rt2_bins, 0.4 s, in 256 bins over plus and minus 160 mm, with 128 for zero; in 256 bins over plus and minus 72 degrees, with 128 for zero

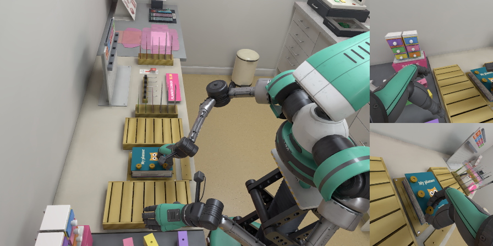R 504 -185 36, 0 -1 -100, 48 -87 1, 20, tips 16 31 124, 24 65 125, 6 65 124, -10 43 56, -22 42 51. L 548 114 170, 0 -56 -83, -100 0 -1, 96, tips 15 12 123, 21 -106 124, 4 -106 125, -13 -107 122, -28 -104 102. Base. Camera 640 632 1001, -18 -73 -65, -98 16 9

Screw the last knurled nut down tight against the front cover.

0 127 127 128 129 128 211 181 128 124 128 128 130 128 128 131 128 128 128 129 128 127 129 128 128 128 128 128 128 0 128 128 128 128 128 128 128 128 128 128 128 128 128 128 128 128 128 128
